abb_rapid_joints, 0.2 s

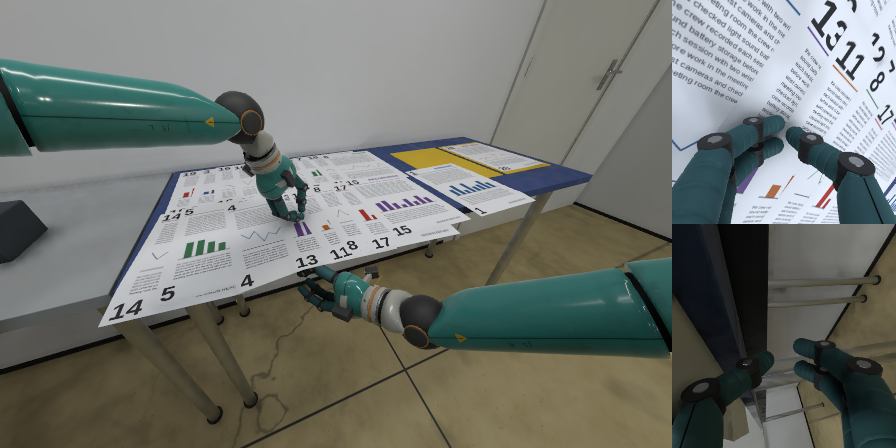R joints 54 24 -91 61 -107 -27 -11, 506 63 685, 54 80 -26, -14 -22 -97, 17, tips 0 -18 145, 12 17 147, -12 17 146. L joints 69 30 -61 59 -117 55 9, 643 89 768, 35 -24 -90, 76 -49 43, 1, tips 0 10 145, 12 -8 146, -12 -7 146. Torso joints 474. Base. Head 0 35. Camera 196 1 1043, 82 0 -57, 0 -100 0
T_ROB_R: MoveAbsJ [54.3,23.7,-91.1,60.6,-107.2,-26.7,-11.1], vmax, fine, tool0;
T_ROB_R: g_MoveTo 17.3;
T_ROB_R: Set_thumb [0.0,-17.8,145.2];
T_ROB_R: Set_index [11.5,16.6,146.9];
T_ROB_R: Set_middle [-11.5,16.7,146.5];
T_ROB_L: MoveAbsJ [69.4,29.8,-60.7,58.9,-116.8,54.9,8.6], vmax, fine, tool0;
T_ROB_L: g_MoveTo 0.7;
T_ROB_L: Set_thumb [0.0,10.3,145.5];
T_ROB_L: Set_index [11.5,-7.5,145.7];
T_ROB_L: Set_middle [-11.5,-7.4,145.8];
Set_torso [473.7];
Set_base [0.0,0.0,0.0];
Set_head [0.0,35.0];

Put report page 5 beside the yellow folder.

T_ROB_R: MoveAbsJ [53.2,29.7,-83.0,73.6,-97.8,-18.2,-25.5], vmax, fine, tool0;
T_ROB_R: g_MoveTo 17.0;
T_ROB_R: Set_thumb [0.0,-17.9,145.2];
T_ROB_R: Set_index [11.5,16.7,146.9];
T_ROB_R: Set_middle [-11.5,16.5,146.4];
T_ROB_L: MoveAbsJ [69.4,29.7,-60.7,58.5,-116.7,54.7,8.5], vmax, fine, tool0;
T_ROB_L: g_MoveTo 4.0;
T_ROB_L: Set_index [11.5,-10.8,147.7];
T_ROB_L: Set_middle [-11.5,-11.4,147.8];
